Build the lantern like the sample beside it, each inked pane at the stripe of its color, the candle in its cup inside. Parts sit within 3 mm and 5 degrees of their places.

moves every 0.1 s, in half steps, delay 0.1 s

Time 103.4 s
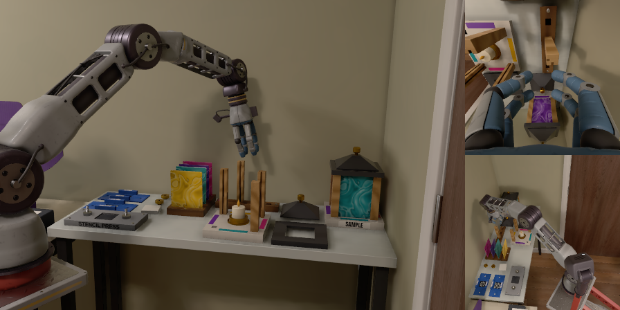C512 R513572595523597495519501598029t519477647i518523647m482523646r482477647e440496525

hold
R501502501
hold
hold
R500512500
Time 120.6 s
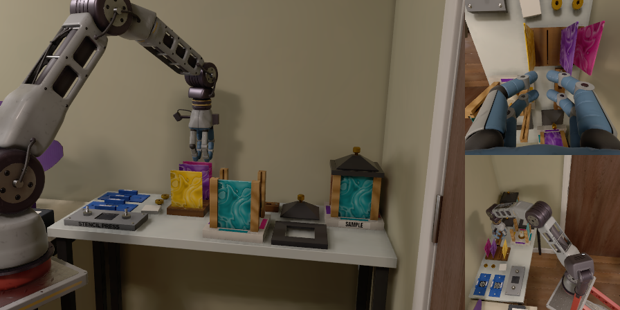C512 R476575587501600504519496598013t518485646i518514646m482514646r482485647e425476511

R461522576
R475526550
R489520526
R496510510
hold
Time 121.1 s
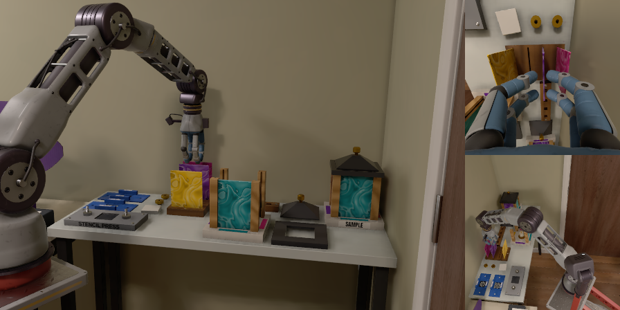C512 R468581602501600505518495598013t518485646i518514646m482514646r482485647e424483522

hold
hold
R500514500
R500530503i500499500m500499500r500502500
R499540504t500504500i500496500m500496500r500505500
R500536503m500496500
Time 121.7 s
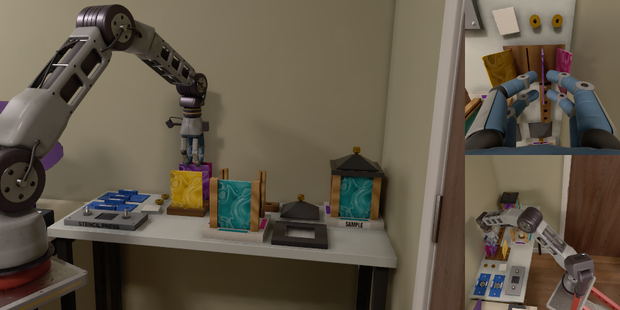C512 R468584602501600505518495598012t518485646i518514646m482514646r482486647e425484523

R499522501i500496500m500495500r500505500
Rt500504500i500496500m500495500r500505500
Ri500496500m500495500r500505500
Rt500504501i500496500m500495500r500505500
Rt500504500i500501500m500500499r500500499
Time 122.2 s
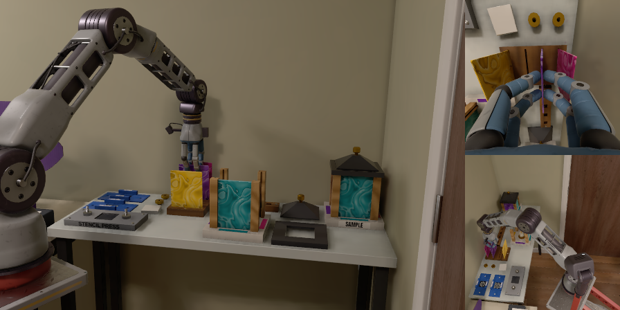C512 R468588602501600505518495598001t518491646i518509647m482508647r482492647e425486524

Rt500508495i500486493m500485492r500515492
Rt500517489i500472483m500471482r500529482
R501490499t500524484i500462474m500462473r500538473
R501474499i500465475m500463474r500537474
R501458499500506500500i500465476m500464475
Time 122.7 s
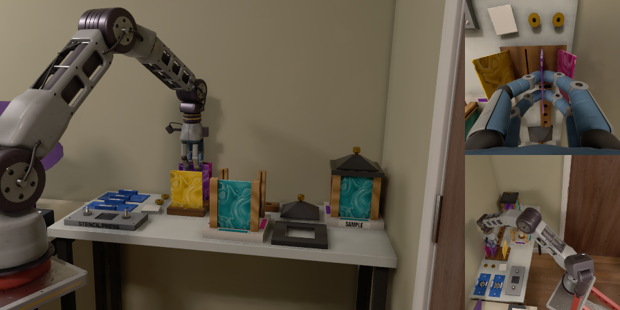C512 R468587602501600505518495598000t518494645i518506645m482506646r482494646e425485524

R501452499499514501500i500466476
R504440493499530501500
R509424484499546501500
R516404471497560500500
R526396458496566502500
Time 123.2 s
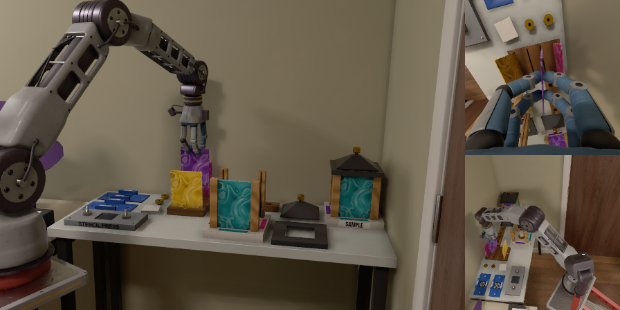C512 R469571600501600504542496591000t518494645i518506645m482506646r482494646e423481520

R532396445499568501500
R536406430499568501500
R537426414497570503500
R540454400497568503500
R541476390497566503500
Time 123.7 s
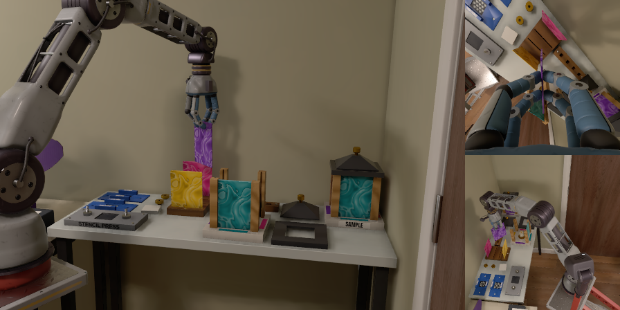C512 R478549583501600501586499551000t518494645i518506645m482506646r482494646e422473508

R542490386499566501500
R545492394499566501500
R545486408499564501500
R541488434499556501500
R529502458499544501500
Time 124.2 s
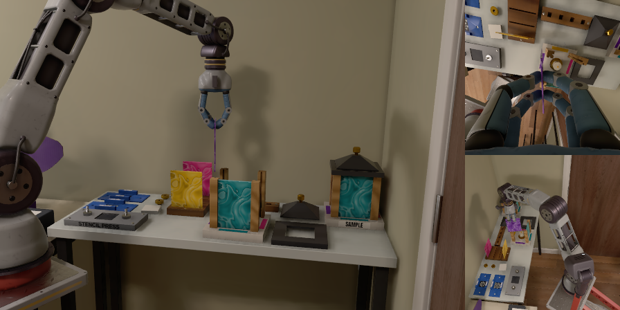C512 R489545557500600500600500496000t518494645i518506645m482506646r482494646e422466493

R516512480499528501500
R507510493499514501500
hold
hold
R497502503499500499500
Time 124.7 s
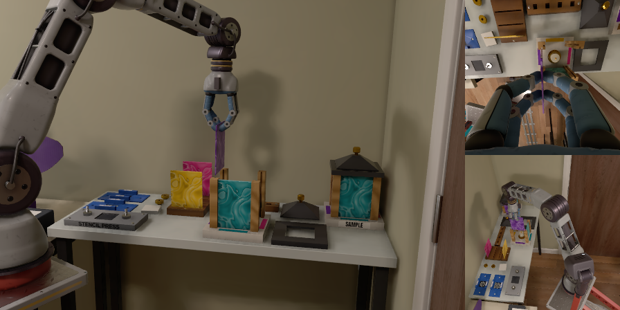C512 R492546553498600500598501478000t518494645i518506645m482506646r482494646e424466491

R497506506499502499500
R499510504500502500500
R500512500
R499512499
R500512500
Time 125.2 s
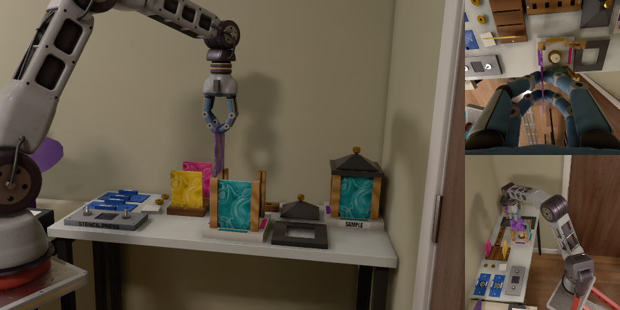C512 R492548553499600499597501477000t518494645i518506645m482506646r482494646e424466492

hold
R500504500
hold
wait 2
R500518500
R500540500
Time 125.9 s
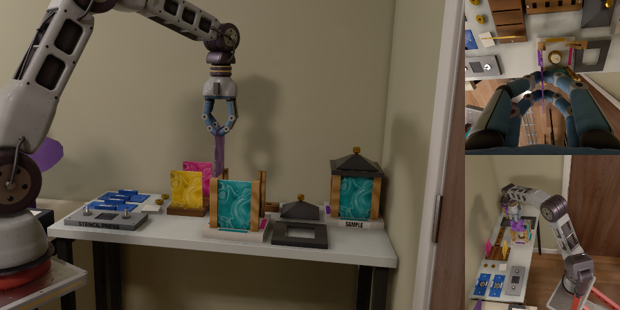C512 R492550554499600499597501478000t518494645i518506645m482506646r482494646e424466492

R499562501
R499574501501500499500
R500588500
R499596499
R500588500
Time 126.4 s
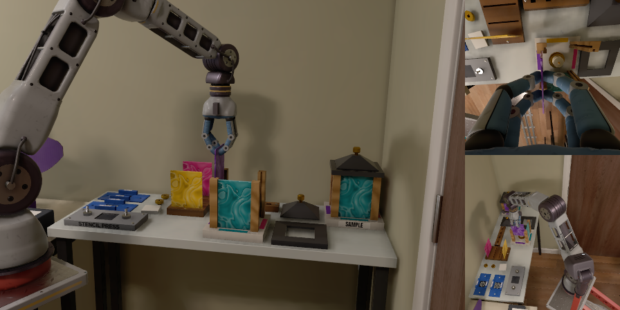C512 R492565554499600500597501478000t518494645i518506645m482506646r482494646e427468494

R500572500
R500552500
R500536500
R500518500
hold
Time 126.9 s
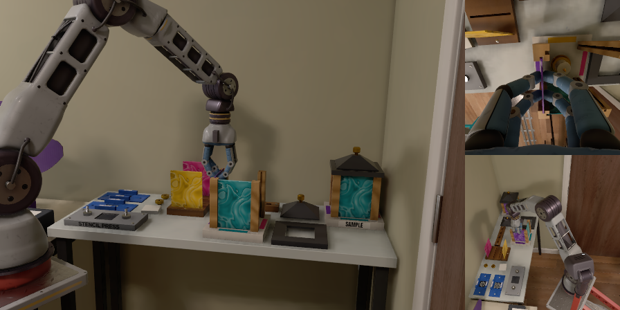C512 R491582554499600500597501477000t518494645i518506645m482506646r482494646e431472499

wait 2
Rt500512494i500481490m500480490r500520490
R500498500t500499500i500499500m500499500r500501500
Ri500501500m500501500r500499500
hold
Rt500500499i500500499m500500499r500500499
Ri500500499m500500499
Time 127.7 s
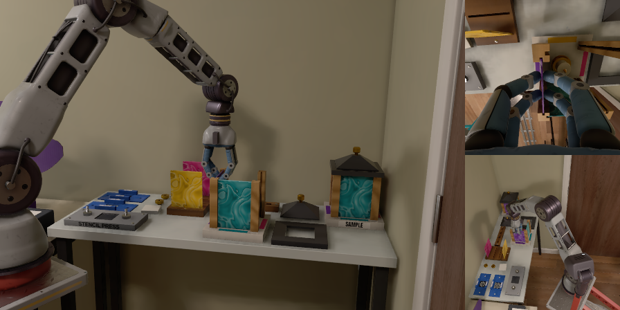C512 R492583554499600500597501477001t518492646i518509646m482509646r482492647e432472499

Rt500497500i500503500m500503500r500497500
Rt500496500i500504500m500504500r500497500
R500498500t500497500i500503500m500503500
R500484500t500499500i500502500m500503500r500496500
R500468500t500499501i500502501
R500458500500502500500t500498501
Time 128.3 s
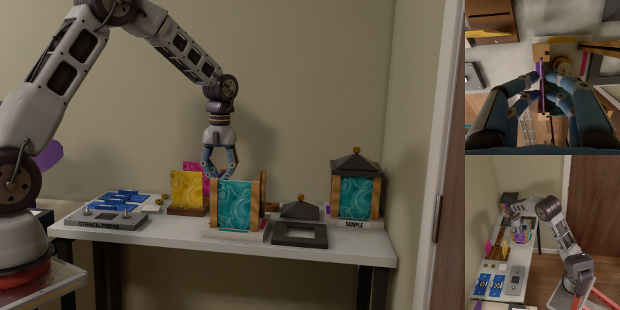C512 R492582554499600500597501477008t518488645i518512646m482513646r482488646e431472498

R499462501500508500500
R492466506500524500500i500501500
R483474515500544500500i500501500
R470486526500558503500
R459498538500564503500
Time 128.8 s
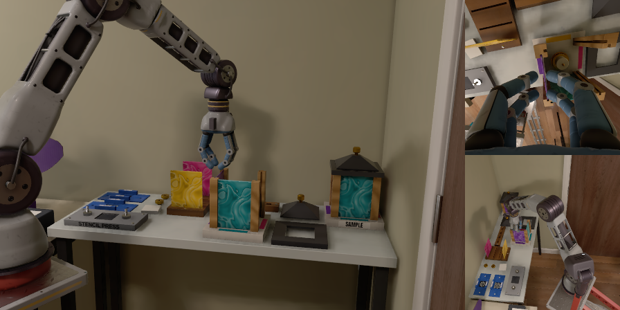C512 R490573555500600500593500462012t518486646i518514646m482514646r482486646e428469496

R452504545501568501500
R450506550500568500500
R450508550501568501500
R452510551501568501500
R453510549501568501500
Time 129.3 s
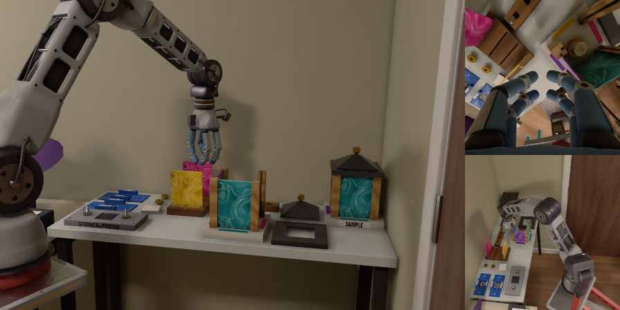C512 R478573566499600500557501418012t518486646i518514646m482514646r482486646e424470501

R455510551501568501500
R456514547503568500500
R460518542501566499500
R471522531500554500500
R484524520501540501500
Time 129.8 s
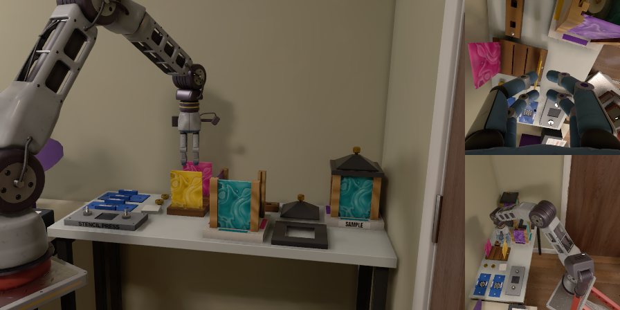C512 R467577578500600502501502400012t518486646i518514646m482514646r482486646e420471507

R493516507501522501500
R497506503
R500500500500502500500
hold
hold
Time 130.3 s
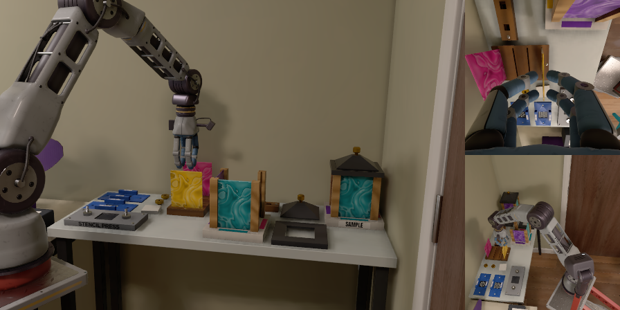C512 R465580581500600502482502402012t518486646i518514646m482514646r482486646e420472509

R500514497503500497500
R500530497504500498500t500501500i500499500r500501500
R499540499t500504500i500495500m500496500r500504500
R500536500
R499524501501500499500t500504500i500495500r500504500
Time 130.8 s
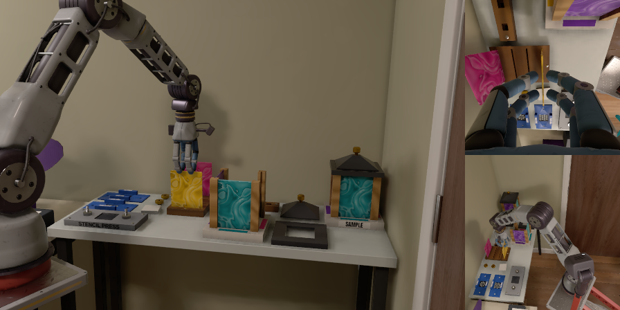C512 R465585580500600504482504402010t518487646i518513646m482513646r482487646e421473510

Rt500504500i500495500m500496500r500504500
Rt500504500i500495500m500496500r500504500
Rt500504500i500498500m500496500r500504500
Rt501500500i500498499m500499500r500501500
Rt501510495i500483492m500486493r500515493
Rt500520489i500470482m500472483r500528483
R501490499t500526483i500462473m500464475r500536474
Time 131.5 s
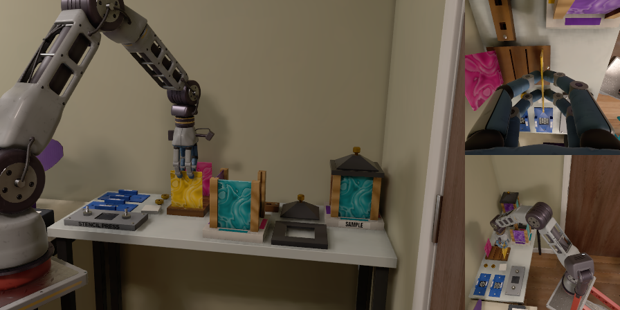C512 R465588581501600505482505402000t519492646i518507647m482508646r482493647e421474511

R501474499m500466476
R501464499500494500500t500525484i500464474
R500470500500484500500r500534476
R501476499499466501500t500524485
R506472497499446501500
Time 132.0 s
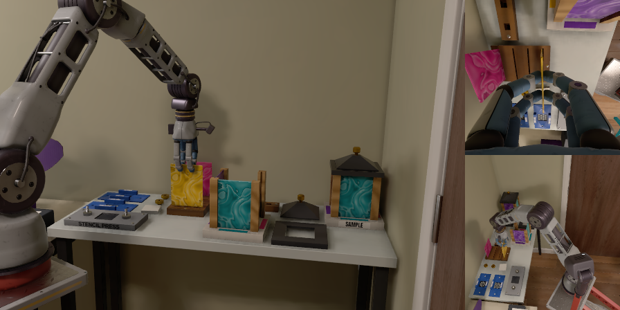C512 R465582580501600505486505401000t518494645i518506646m482506645r482494645e420472509

R514466494500434500500
R520458494500428500500
R525454491499426499500
R529446489499426499500
R534440485500426500500
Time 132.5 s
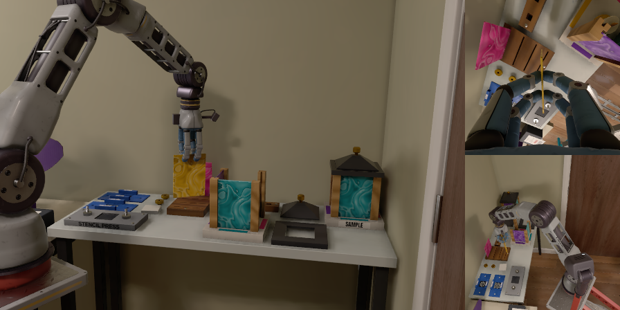C512 R469573579498600504541504409000t518494645i518506646m482506645r482494645e420471506

R541436483499426501500
R543434483499426499500
R545432482499426499500
R545432482500426500500
R548434482500426500500
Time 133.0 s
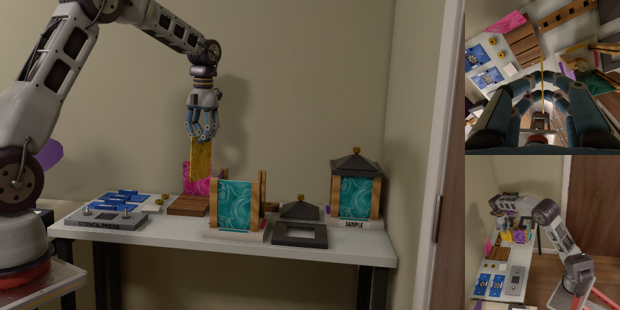C512 R478557575496600502588504452000t518494645i518506646m482506645r482494645e423470503

R548440482499426499500
R548452482499428499500
R549468483500428500500
R548484484500426500500
R548492484501426499500
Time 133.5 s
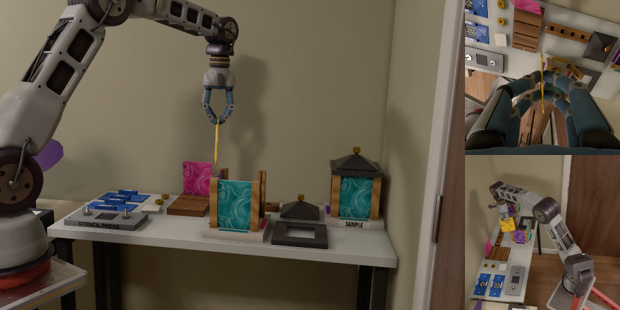C512 R490543570496600499599504514000t518494645i518506646m482506645r482494645e428472502

R546498486501426499500
R546500486501426499500
R545504487501426499500
R541506486501426499500
R538510489500426500500
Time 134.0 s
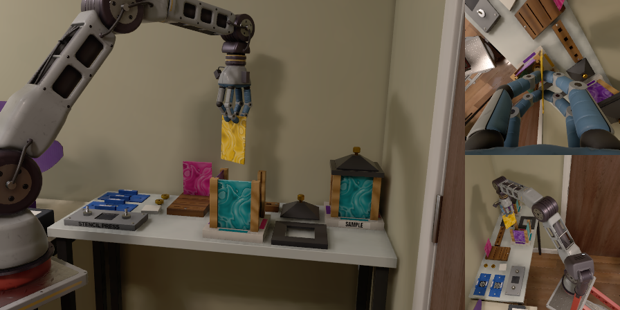C512 R502543567497600499570503571000t518494645i518506646m482506645r482494645e435476502

R529512492500432500500
R520518494500442500500
R510514495501460499500
R503506500501480499500
hold
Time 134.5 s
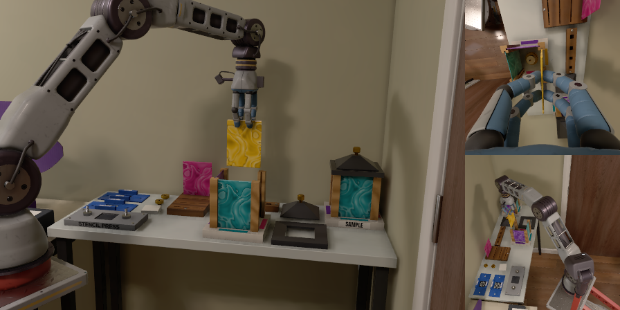C512 R509546564498600499524502597000t518494645i518506646m482506645r482494645e439478503

hold
R500500500
hold
R499504501
R497508503
R497510503
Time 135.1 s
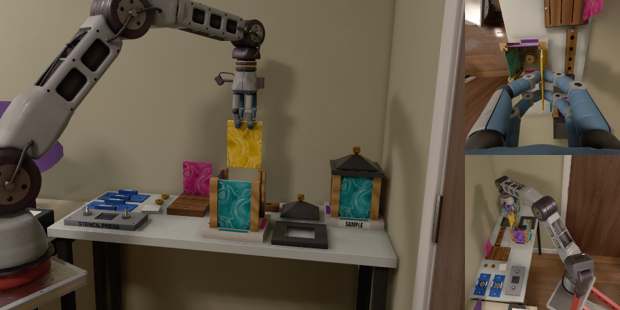C512 R509547565498600499522501598000t518494645i518506646m482506645r482494645e439478503

R500510500
R500512500
R500514500
hold
hold
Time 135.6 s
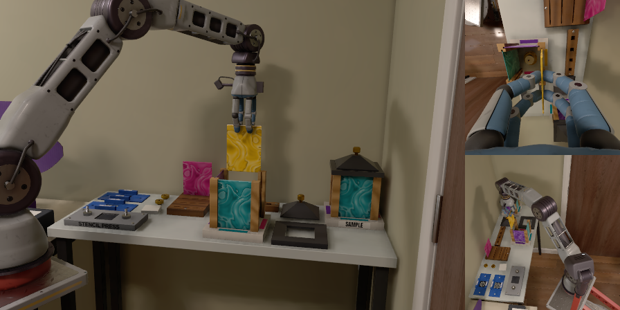C512 R509550565498600499522501598000t518494645i518506646m482506645r482494645e439478503

hold
R500518497
R498540496501498499500t499524484i501463473m501467477r501534476
R498562496
R500572497504498498500
R500588497503500500500
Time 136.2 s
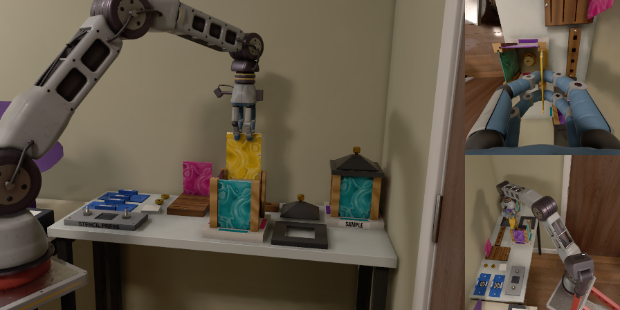C512 R508557564499600500521501598000t518494645i518506646m482506645r482494645e439478503

R500594497t500524485i501464474m501467477r501534476
R500588500
R500572500
R500552500
R500536500
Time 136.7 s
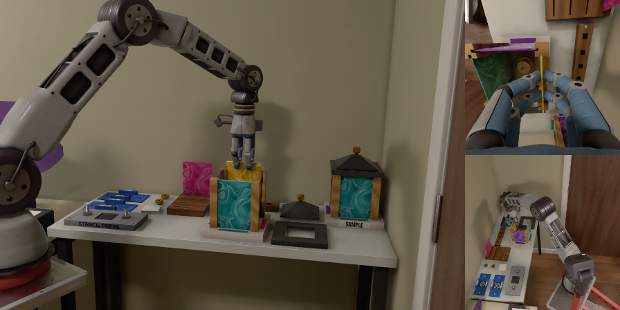C512 R508578564499600501521499598000t518494645i518506646m482506645r482494645e442482505

R500516500
hold
R500500500
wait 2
Rt500513493i501480489m501482490r501519490
R500498500t500501500i500499500m500499500r500501500
Rt500499500i500501500m500501500r500499500
hold
Rt500500499i500500499m500500499r500500499
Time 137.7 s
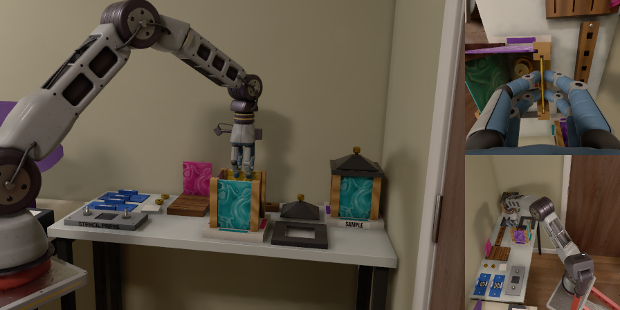C512 R508583564499600501521499598000t518492646i518508647m482508646r482492646e443483506

Rt500500499r500500499
Rt500496499i500503499m500503499r500496499
Ri500504500m500504500
R500498500t500497500i500503500m500503500r500497500
R500482500t500499501i500504501m500502501r500498501
R500466500t500499501m500502501r500498501
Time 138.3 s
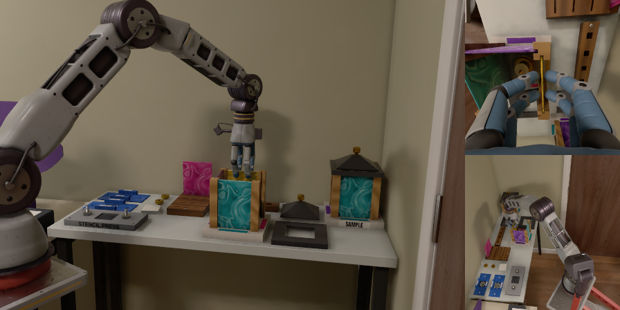C512 R508582564499600501521499598008t518487645i518512646m482512645r482488645e443483506

R497454503t500499501
R492456509t500499501
R475468532
R459482555
R440498578
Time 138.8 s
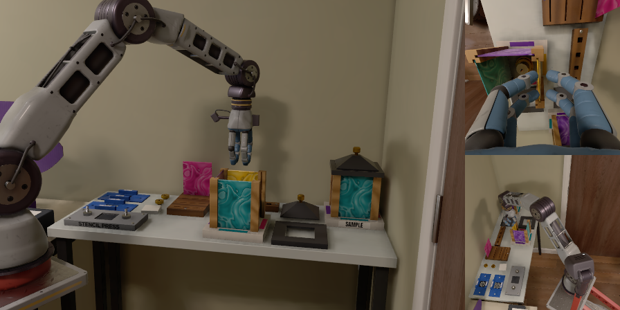C512 R505573568499600501521499598012t518486647i518514647m482514646r482486646e440481506

R429508590501498499500
R424514598r500499501
R424516596504496498500
R424514596506496500500
R424510596
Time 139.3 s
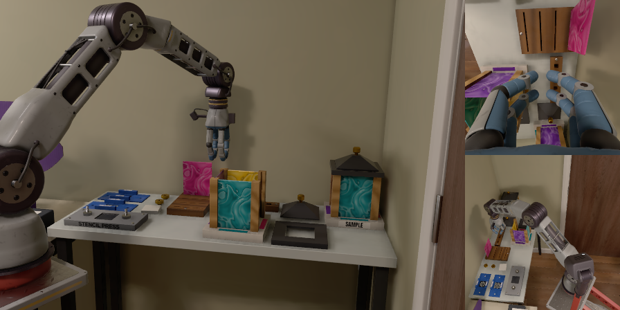C512 R487575591500600502519498598012t518486647i518514647m482514646r482485647e433484516

R428512594503498500500
R433512588
R450518565
R469522542
R486516517
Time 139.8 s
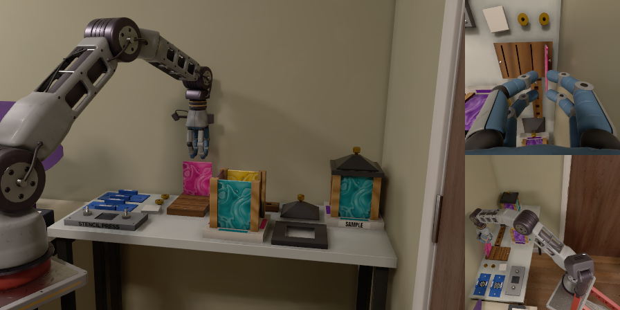C512 R471579612501600503518497598012t518486647i518514647m482514646r482485647e427491529

R495508506
R500500500
hold
hold
R501514501
R500530503501500501500t500502500i500498500m500499501r500503500
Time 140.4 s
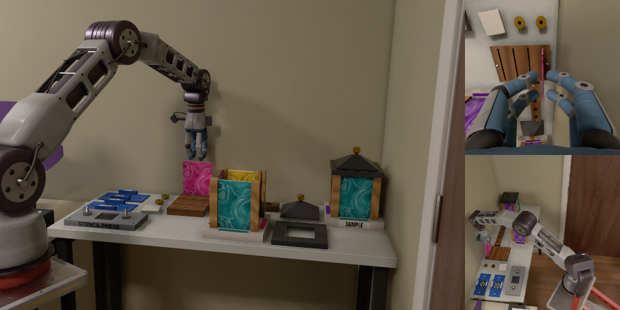C512 R470580613501600504518496598012t518486647i518514647m482514646r482485647e427492530

R500540503t500505500i500495500m500496501r500506500
R500536503t500505500i500495500m500495500
R500524503t500505500i500494500m500494500r500506500
Rt500505500i500494500m500494500r500506500
Rt500501499i500498499m500498499r500502499
